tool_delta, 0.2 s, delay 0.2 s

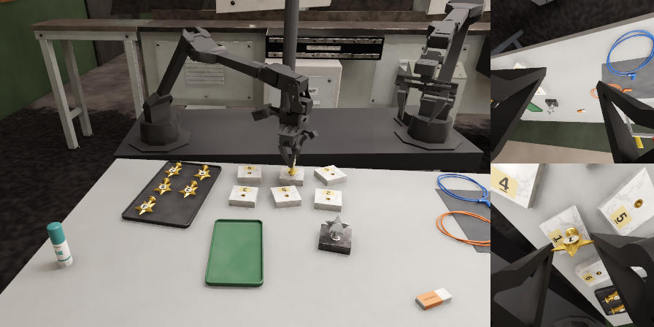R 123 456 840, -1 100 1, -38 0 -92, 49. L 461 366 907, -21 93 -30, 82 0 -57, 66. Camera 526, 0 49 87, 100 0 0

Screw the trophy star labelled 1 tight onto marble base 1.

R501502498499500509517 L500500500
